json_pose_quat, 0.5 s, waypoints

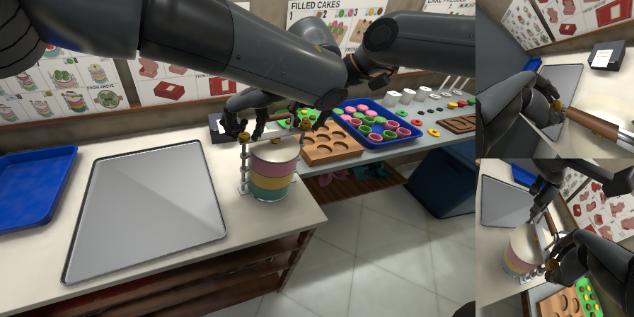R 545 -237 222, 1 0 -100, 56 83 1, 31, tips 17 23 124, 26 70 124, 6 70 125, -13 40 67. L 519 -76 223, -1 0 -100, -48 -88 0, 30, tips 17 -23 124, 26 -70 125, 6 -70 125, -13 -40 67. Base. Head -7 43. Camera 133 -10 511, 72 -9 -69, -12 -99 0
{"right": {"position": [0.545, -0.237, 0.222], "rotation": [0.003, 0.293, 0.956, 0.002], "gripper": 0.031, "thumb": [0.017, 0.023, 0.124], "index": [0.026, 0.070, 0.124], "middle": [0.006, 0.070, 0.125], "ring": [-0.013, 0.040, 0.067]}, "left": {"position": [0.519, -0.076, 0.223], "rotation": [0.001, 0.968, -0.250, -0.004], "gripper": 0.030, "thumb": [0.017, -0.023, 0.124], "index": [0.026, -0.070, 0.125], "middle": [0.006, -0.070, 0.125], "ring": [-0.013, -0.040, 0.067]}, "base": [0.000, 0.000, 0.000], "head": [-0.122, 0.759]}

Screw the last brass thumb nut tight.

{"right": {"position": [0.545, -0.236, 0.223], "rotation": [0.002, 0.294, 0.956, 0.002], "gripper": 0.020, "thumb": [0.017, 0.029, 0.124], "index": [0.026, 0.066, 0.124], "middle": [0.006, 0.064, 0.125], "ring": [-0.013, 0.040, 0.066]}, "left": {"position": [0.519, -0.075, 0.223], "rotation": [0.001, 0.968, -0.252, -0.004], "gripper": 0.019, "thumb": [0.017, -0.028, 0.124], "index": [0.025, -0.064, 0.125], "middle": [0.006, -0.065, 0.125], "ring": [-0.013, -0.040, 0.066]}, "head": [-0.117, 0.759]}
